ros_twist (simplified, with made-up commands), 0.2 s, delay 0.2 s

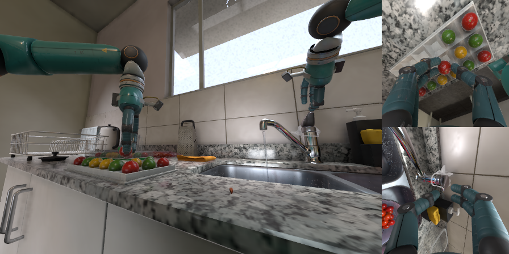R 717 -111 372, 82 0 -57, 57 -1 82, 21, tips 0 -20 145, 12 19 147, -12 19 147. L 367 332 227, 0 0 -100, -63 -78 0, 20, tips 0 19 145, 12 -17 146, -12 -20 147. Base. Head 29 -9. Camera 165 41 228, 86 48 15, 49 -87 0

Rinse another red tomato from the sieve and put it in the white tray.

right_twist: {linear: {x: 0.000, y: 0.000, z: 0.000}, angular: {x: 0.00, y: 0.00, z: 0.00}}
right_gripper: {position: 0.022}
right_thumb: {thumb_x: 0.000, thumb_y: 0.000, thumb_z: 0.000}
right_index: {index_x: 0.000, index_y: 0.000, index_z: 0.000}
right_middle: {middle_x: 0.000, middle_y: 0.000, middle_z: 0.000}
left_twist: {linear: {x: -0.002, y: -0.001, z: -0.054}, angular: {x: 0.00, y: 0.00, z: 0.00}}
left_gripper: {position: 0.004}
left_thumb: {thumb_x: 0.000, thumb_y: 0.000, thumb_z: 0.000}
left_index: {index_x: 0.000, index_y: 0.000, index_z: 0.000}
left_middle: {middle_x: 0.000, middle_y: 0.000, middle_z: 0.000}
cmd_vel: {linear: {x: 0.000, y: 0.000}, angular: {z: 0.00}}
head: {pan: 0.00, tilt: 0.00}
